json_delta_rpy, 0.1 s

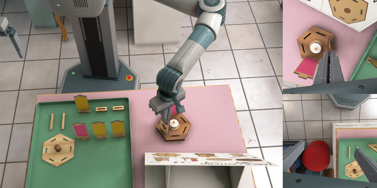R 495 -167 1149, 0 0 -100, 0 100 0, 128. L 616 464 969, 0 0 -100, 65 -76 0, 3. Base. Camera 1227 446 2055, -55 -7 -83, -11 99 -1

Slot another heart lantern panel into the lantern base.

{"left": {"position": {"x": -0.8, "y": -0.1, "z": -1.5}, "grip": 0.00}}
